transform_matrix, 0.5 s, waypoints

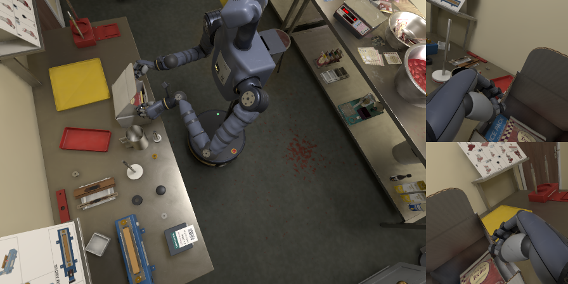R 520 -222 1032, 79 38 -48, 50 -85 16, 3, tips 16 39 125, 20 60 127, 4 53 125, -12 48 121, -27 50 109. L 545 -29 1032, 67 -57 -47, -70 -69 -15, 3, tips 16 -37 125, 23 -59 128, 5 -51 125, -12 -47 120, -28 -49 109. Base. Camera 493 570 2062, -22 -27 -94, -92 36 11
right matrix: 0.343 0.502 0.794 0.520 0.367 -0.850 0.379 -0.222 0.865 0.162 -0.475 1.032; gripper: 0.003; thumb: 0.016 0.039 0.125; index: 0.020 0.060 0.127; middle: 0.004 0.053 0.125; ring: -0.012 0.048 0.121; little: -0.027 0.050 0.109
left matrix: 0.240 -0.703 0.669 0.545 -0.436 -0.694 -0.573 -0.029 0.868 -0.154 -0.473 1.032; gripper: 0.003; thumb: 0.016 -0.037 0.125; index: 0.023 -0.059 0.128; middle: 0.005 -0.051 0.125; ring: -0.012 -0.047 0.120; little: -0.028 -0.049 0.109
base: 0.000 0.000 0.000

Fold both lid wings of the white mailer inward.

right matrix: 0.319 0.518 0.794 0.518 0.373 -0.839 0.397 -0.220 0.871 0.170 -0.460 1.015; gripper: 0.008; thumb: 0.017 0.035 0.125; index: 0.020 0.063 0.127; middle: 0.004 0.057 0.125; ring: -0.012 0.052 0.121; little: -0.027 0.053 0.108
left matrix: 0.215 -0.721 0.659 0.542 -0.449 -0.672 -0.589 -0.031 0.867 -0.169 -0.468 1.015; gripper: 0.009; thumb: 0.017 -0.033 0.125; index: 0.022 -0.063 0.128; middle: 0.005 -0.054 0.125; ring: -0.012 -0.051 0.120; little: -0.028 -0.053 0.109
